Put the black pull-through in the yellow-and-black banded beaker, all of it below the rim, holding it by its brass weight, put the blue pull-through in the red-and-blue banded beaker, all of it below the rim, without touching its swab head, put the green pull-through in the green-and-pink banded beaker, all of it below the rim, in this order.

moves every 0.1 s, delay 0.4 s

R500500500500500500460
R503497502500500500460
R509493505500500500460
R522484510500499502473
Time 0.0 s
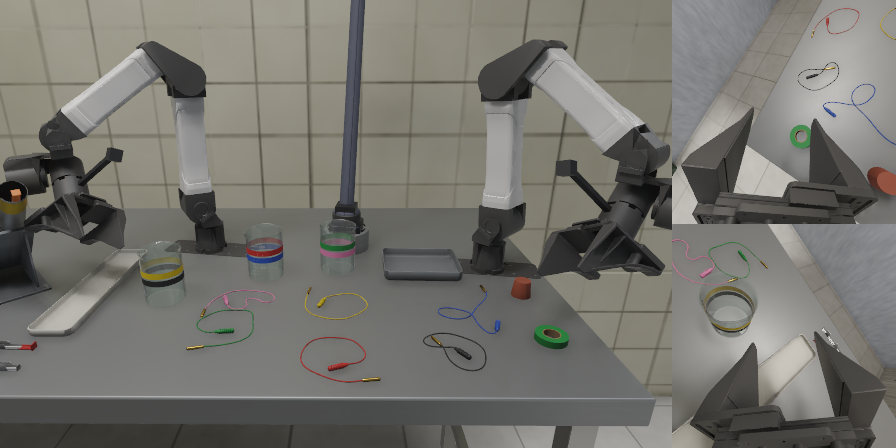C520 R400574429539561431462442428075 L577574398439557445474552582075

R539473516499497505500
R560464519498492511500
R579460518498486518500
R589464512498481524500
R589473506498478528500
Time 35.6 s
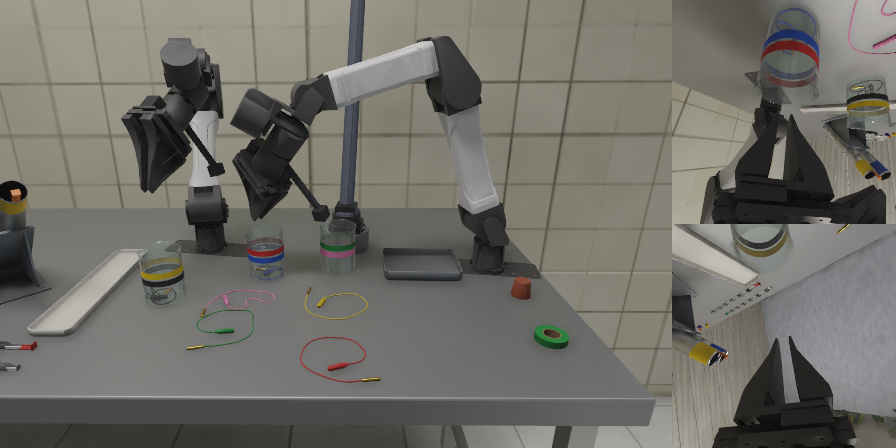C520 R421554431467560427591501459014 L460573458446572545434497425014

L491483463496473520500
L482491437495462521500
L472498414496454520500
L463504397498451516500
L459509388500451510500
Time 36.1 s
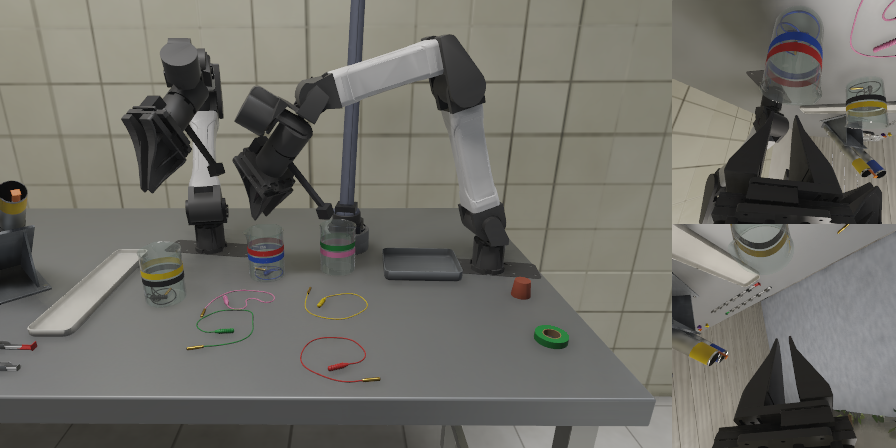C520 R421554431467560427591501459014 L461571457441569541439496421027

L460517387503454503500
L462529390507457496500
L465536394509462492500
L472540401510466489500
L483547420510473488500
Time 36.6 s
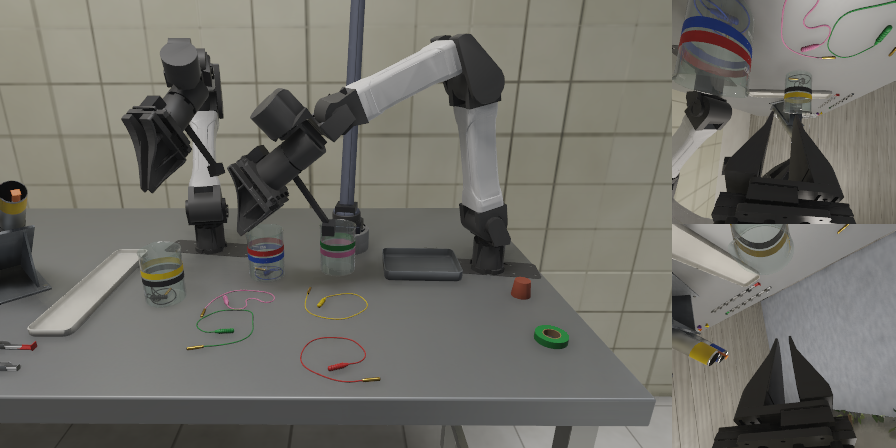C520 R421554431467560427591501459014 L454574429421561507481488402027

L494554441509480488500
L504553466508487488500
L508546485
L506532494
hold
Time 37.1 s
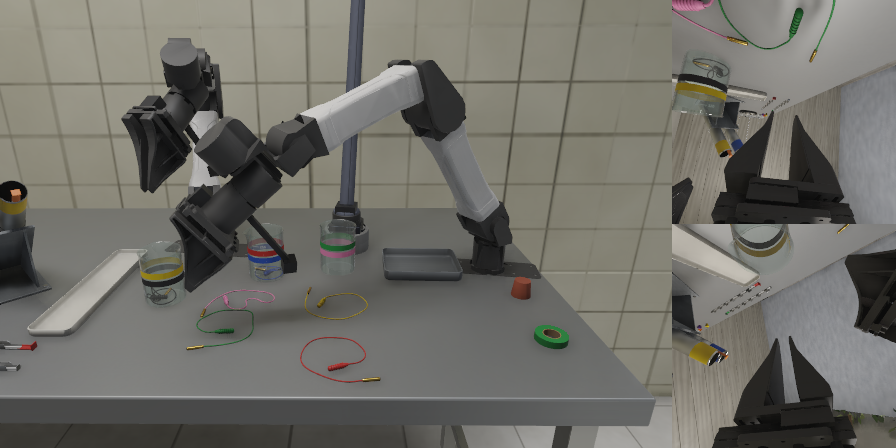C520 R421554431467560427591501459014 L442583397426565485516495401027

L499506498
hold
hold
hold
hold
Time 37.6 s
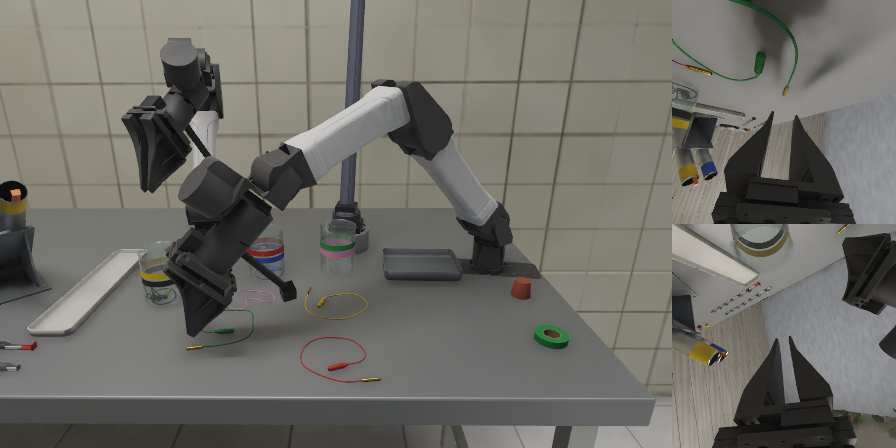C520 R421554431467560427591501459014 L444594393432572484521498402027

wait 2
L498508500
L497512503
L496521505
L495530506
L495540507
L497549507501499498500
L500549506
L500541504
L499529502
hold
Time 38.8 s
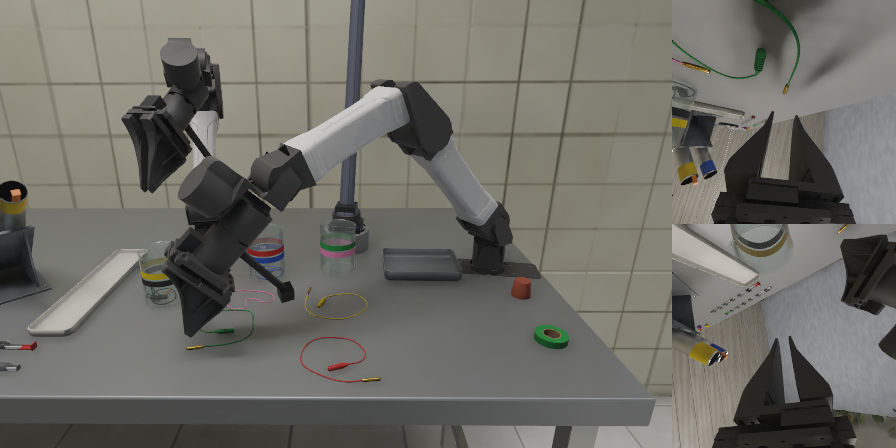C520 R421554431467560427591501459014 L442595394431571484521498402027

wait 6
L499523501500499499473
hold
L499515502500498500500
L501504501500497499500
L504483503501495500500
L505459504500494502500
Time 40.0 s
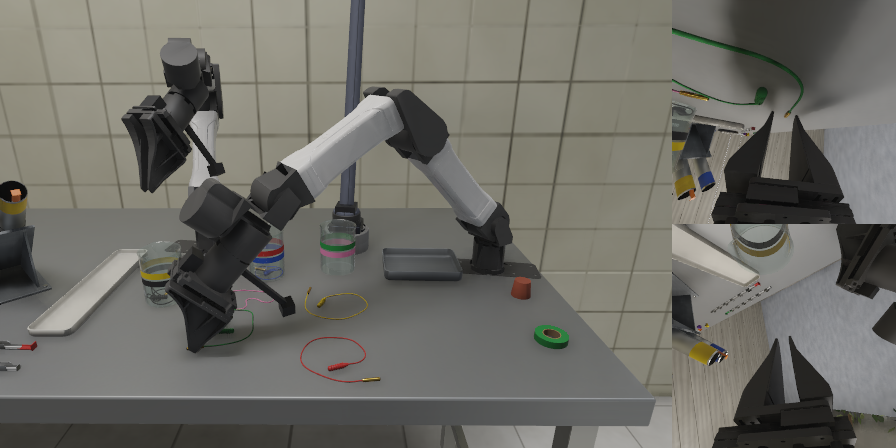C520 R421554431467560427591501459014 L443602395432572485521499402016

L506431507500493505500
L508402510499493508500
L510376514497493512500
L512361518496493515500
L515359520496493516500
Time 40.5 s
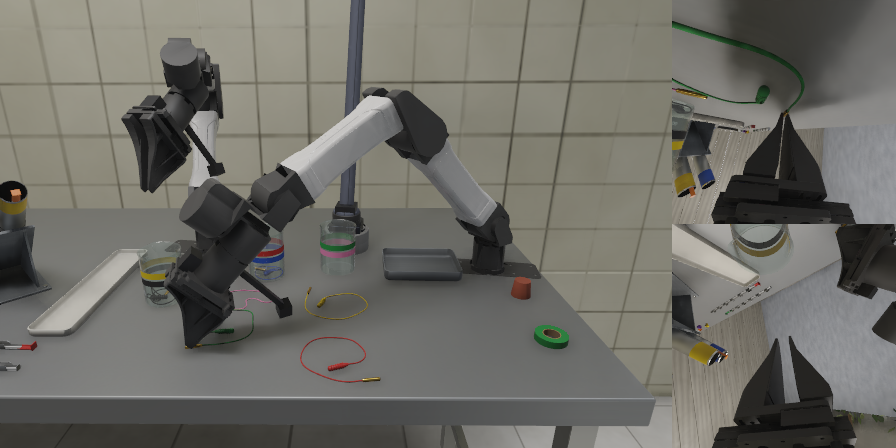C520 R421554431467560427591501459014 L442601395431571483523499403004

L519366522496493515500
L521379521497493514500
L520392518497494513500
L518409513498494511500
L515424509498494509500
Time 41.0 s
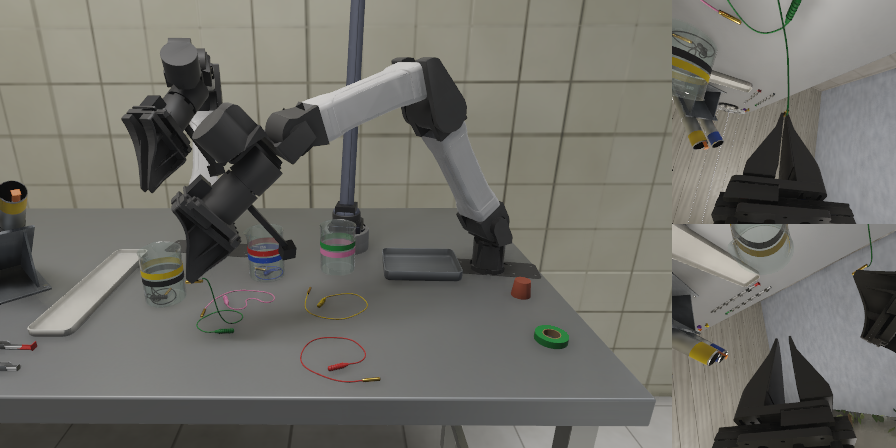C520 R421554431467560427591501459014 L445566399424561476529499404004

L513436506499495508500
L512443506499495507500
L512442509498496508500
L513435513497497510500
L516426519496498513500
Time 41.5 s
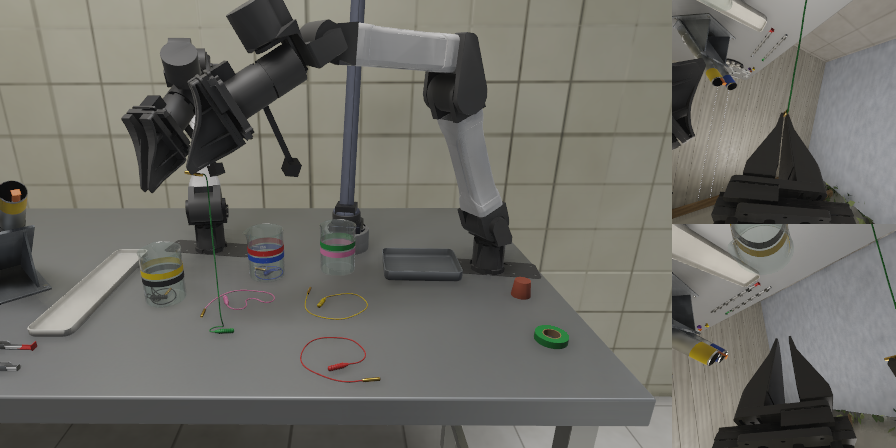C520 R421554431467560427591501459014 L448532403417546470533499406004

L521419527495498516500
L529420535495499516500
L538423542496501514500
L545433548497502510500
L550445553499504505500
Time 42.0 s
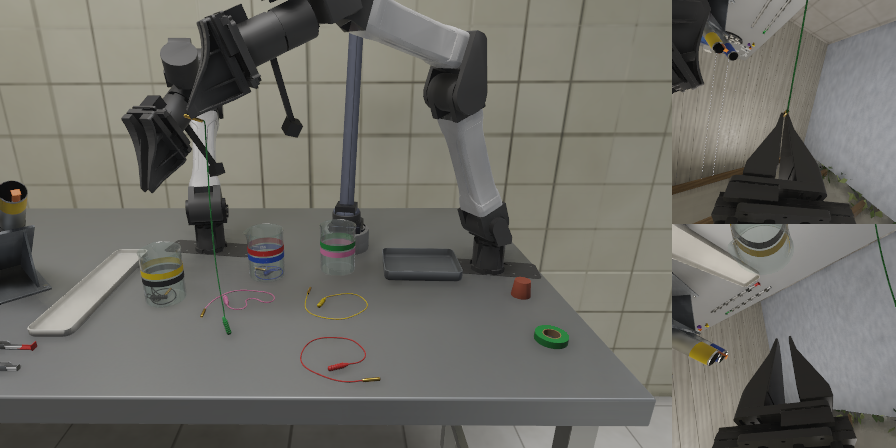C520 R421554431467560427591501459014 L450514404413536466536499407004

L555463558501505499500
L558481564503507493500
L561493567504509489500
L564499568505511487500
L565501567504512487500
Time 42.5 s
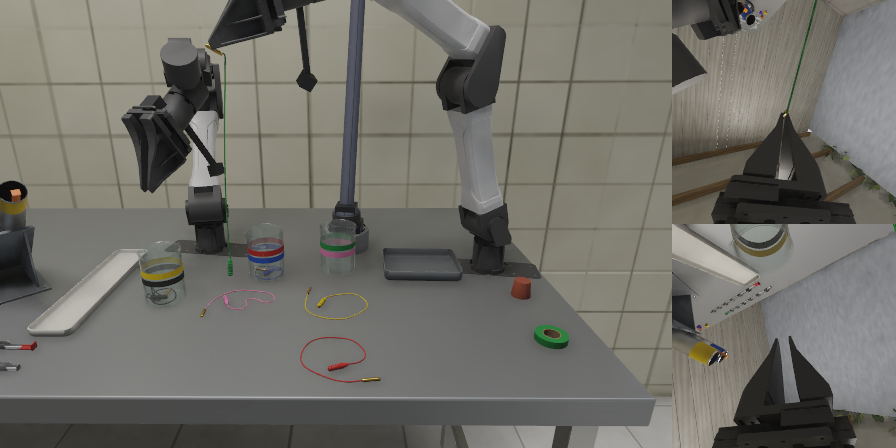C520 R421554431467560427591501459014 L459493417408522467533499406004

L565501565504512488500
L563502560503512489500
L559503554502512490500
L553503545502511492500
L547504538501510493500
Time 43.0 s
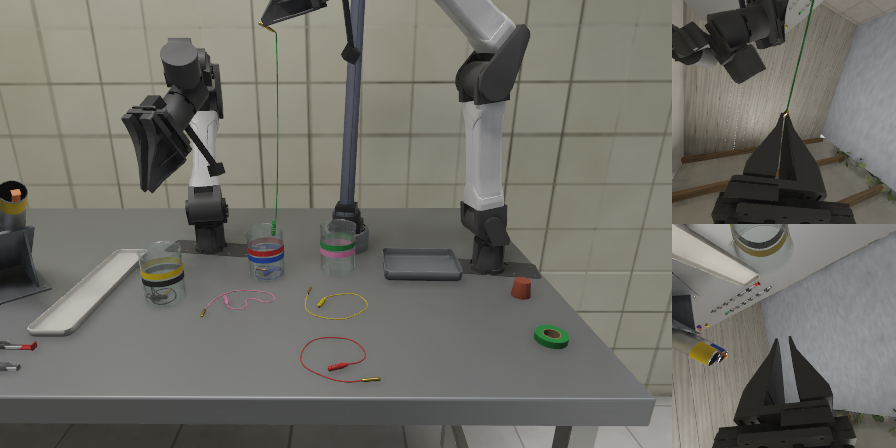C520 R421554431467560427591501459014 L475489439407530480520499402004

L540503530501508494500
L533503525501507495500
L525502517
L519501511
hold
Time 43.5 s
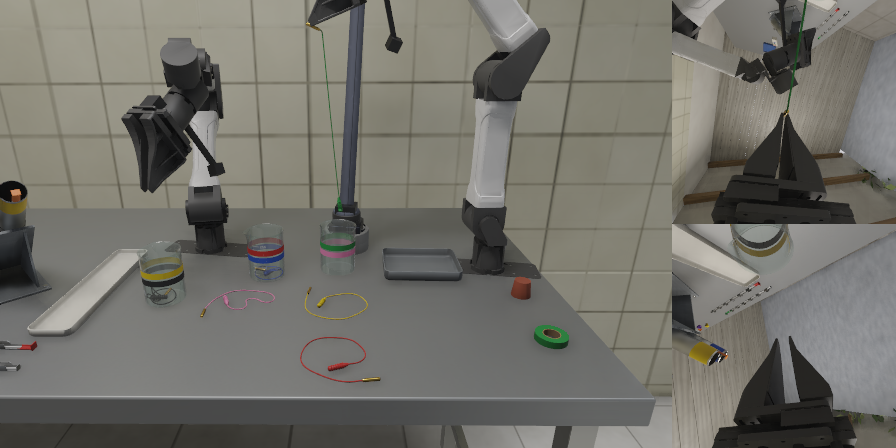C520 R421554431467560427591501459014 L491488456407537495505499400004

hold
hold
hold
hold
hold
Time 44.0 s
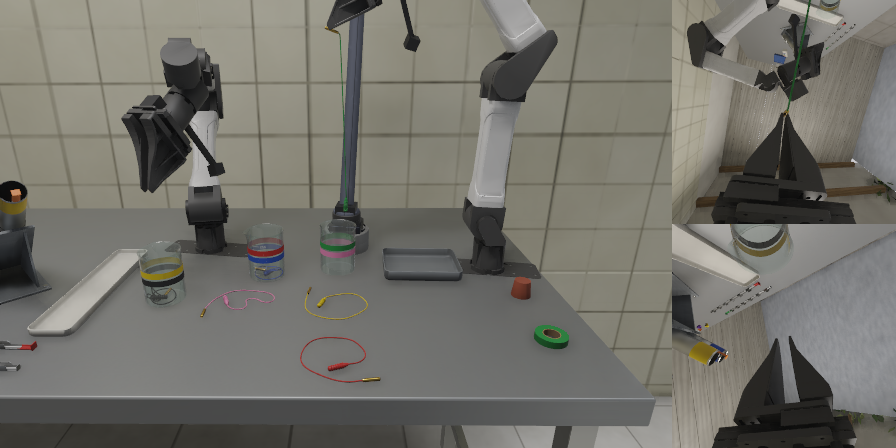C520 R421554431467560427591501459014 L496489462409541501499500400004

hold
hold
hold
hold
hold
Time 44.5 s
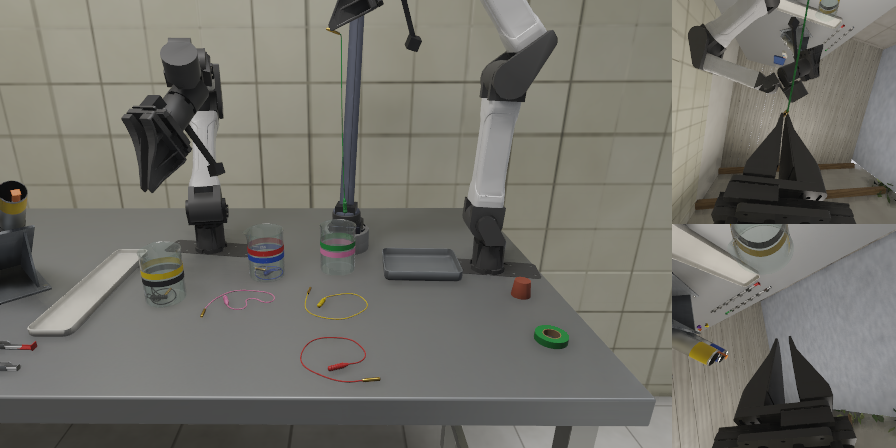C520 R421554431467560427591501459014 L496490462409542501499500400004

L505505499501499500500
L503516497501498499500
L501533495501497495500
L497547495501497492500
L492560496501498490500
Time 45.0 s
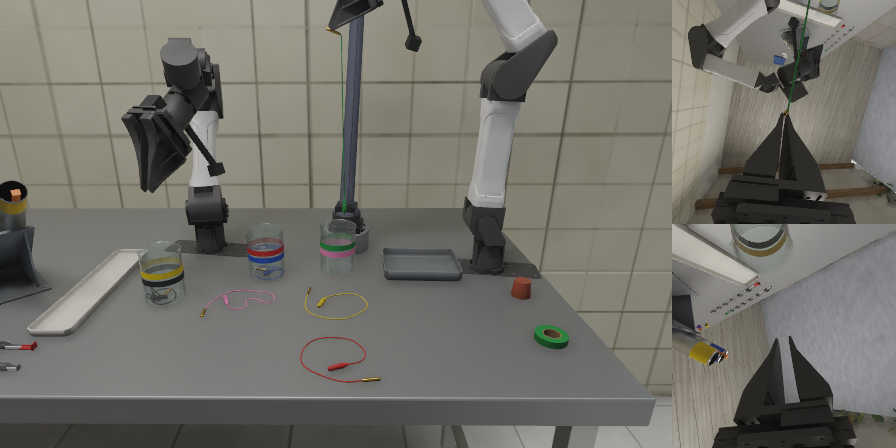C520 R421554431467560427591501459014 L496490462409542501499500400004

L489571498501498489500
L489579500501499489500
L490582501501500489500
L491580502501500490500
L491578502501500491500
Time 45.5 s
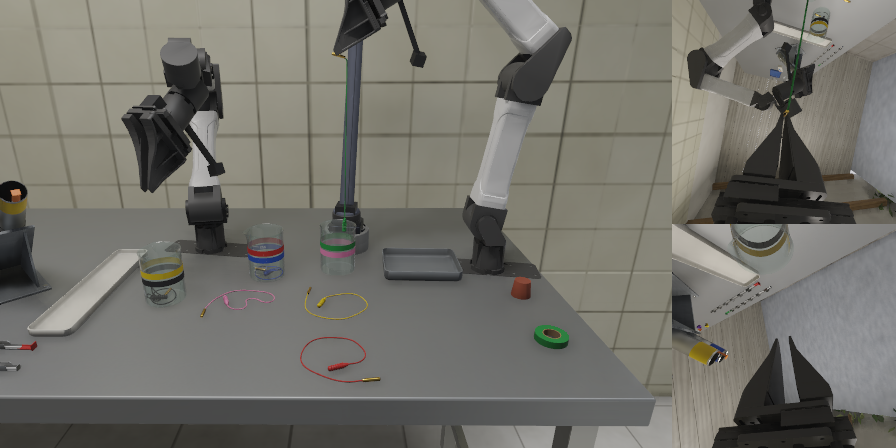C520 R421554431467560427591501459014 L498505461415552499501499400004

L491578502501500491500
L490579502501500490500
L491574502501500491500
L491566501501499493500
L490550501501499496500
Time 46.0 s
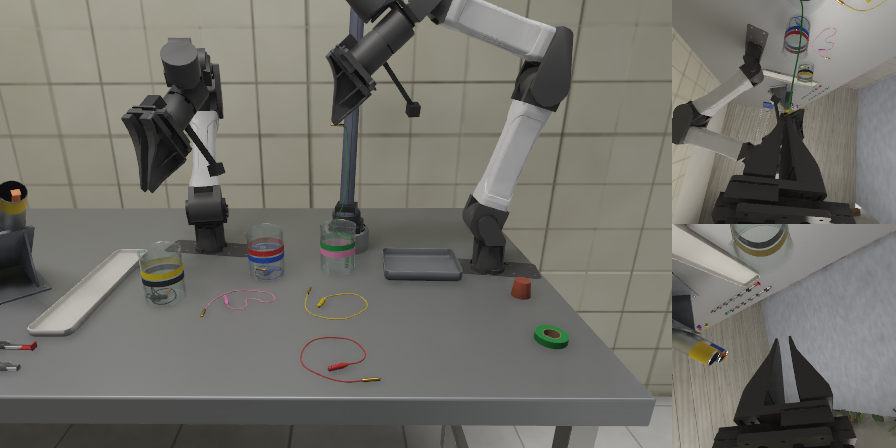C520 R421554431467560427591501459014 L497535462428569499500499400004

L489537501
L490523500
hold
hold
hold
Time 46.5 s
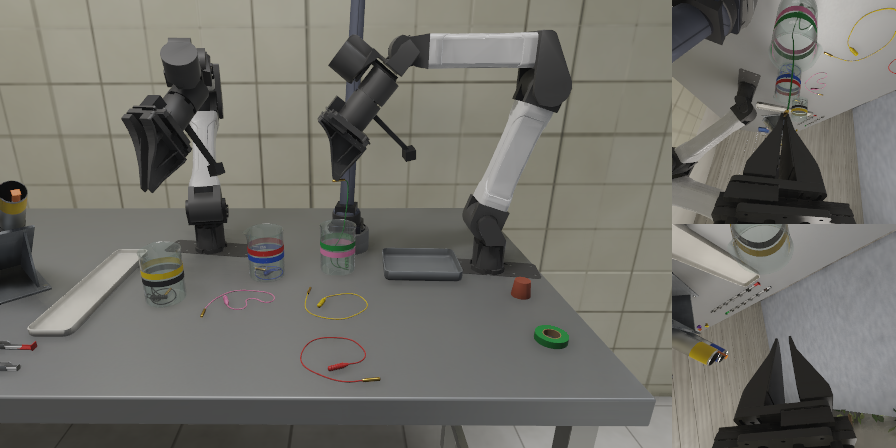C520 R421554431467560427591501459014 L497559462438579499500499400004

hold
hold
hold
L498505500
hold
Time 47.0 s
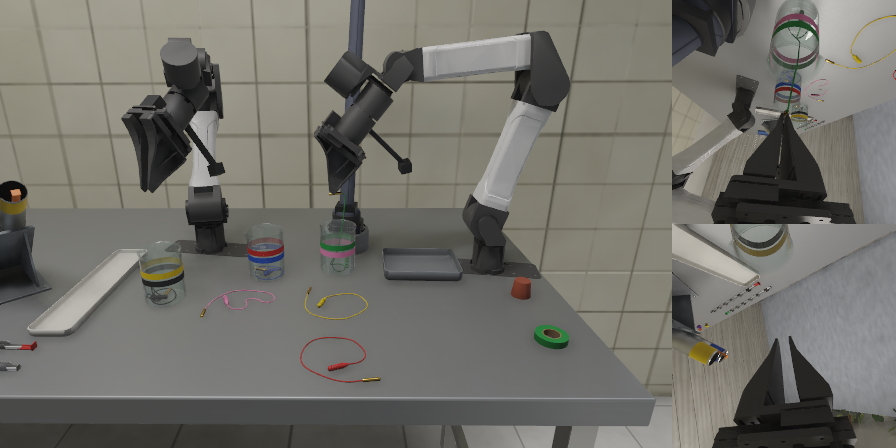C520 R421554431467560427591501459014 L495563462437578499500499400004

hold
hold
hold
hold
L499510499501499499500
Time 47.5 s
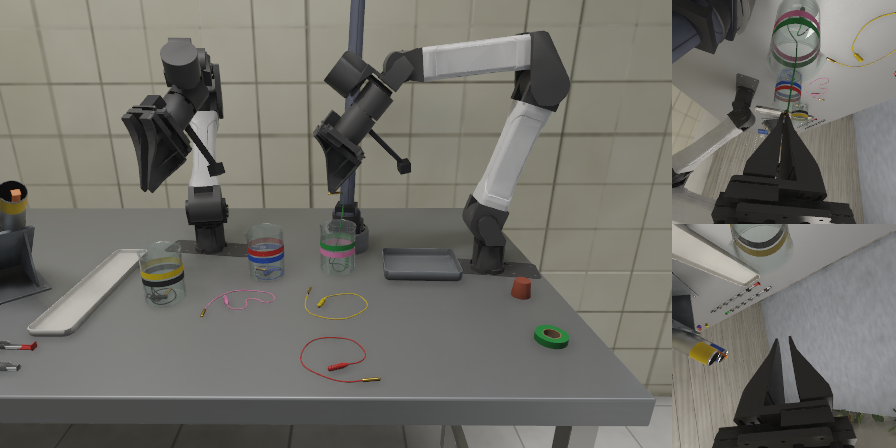C520 R421554431467560427591501459014 L495562462437577499500499400004

L500517499501500498500
L501529498501500497500
L502540497501500496500
L501549498500500495500
L500553499500501496500
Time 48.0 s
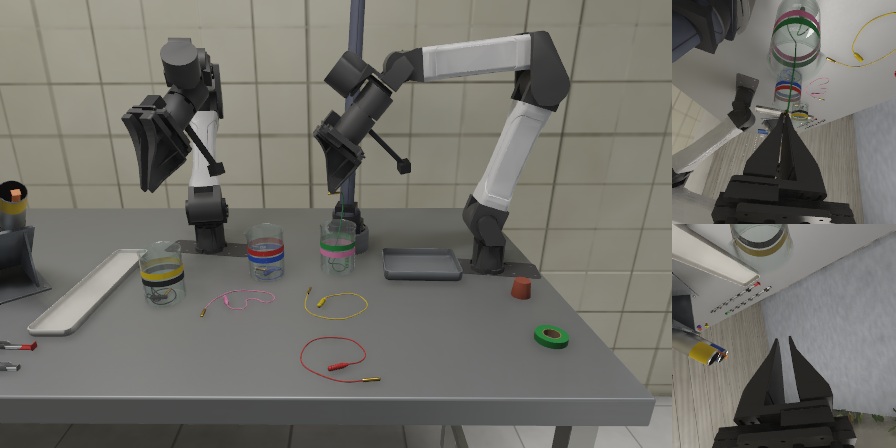C520 R421554431467560427591501459014 L495563462437577499500499400004

L497553500
L494550499
L493539499500501501500
L491527499
L490515499
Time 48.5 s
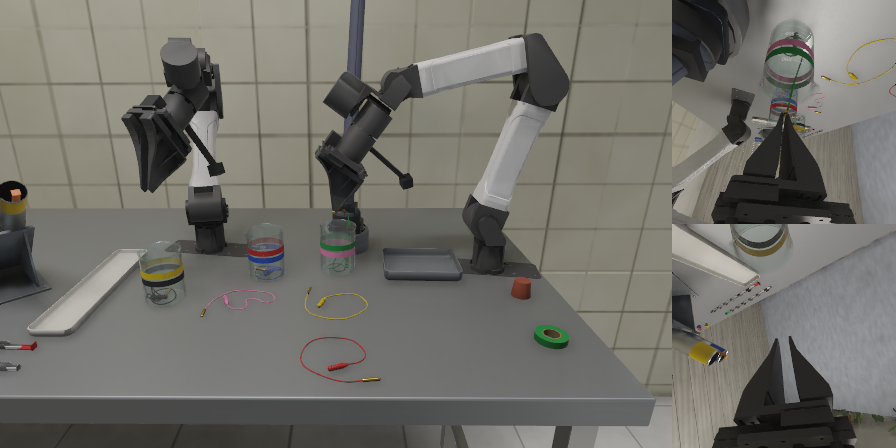C520 R421554431467560427591501459014 L497575461442582499500499400004

hold
hold
hold
hold
hold
